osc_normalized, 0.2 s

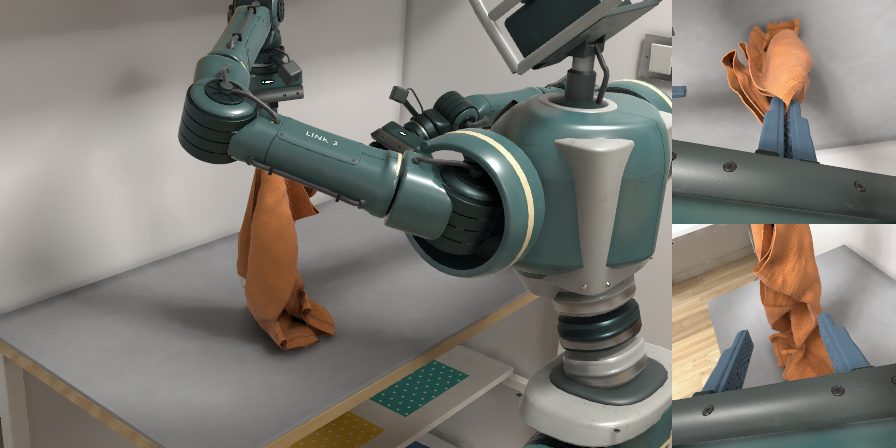R 399 12 1050, 32 83 -45, 94 -32 7, 65. L 460 155 1124, -2 -8 -100, 47 88 -8, 3. Base. Camera -534 1119 1545, 61 -70 -37, -74 -67 4

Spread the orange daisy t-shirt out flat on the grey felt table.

[-0.021, 0.019, -0.001, 0.070, 0.033, -0.082, -0.09, 0.002, 0.002, -0.007, -0.037, 0.044, 0.048, 1.00, 0.000, 0.000, 0.000]
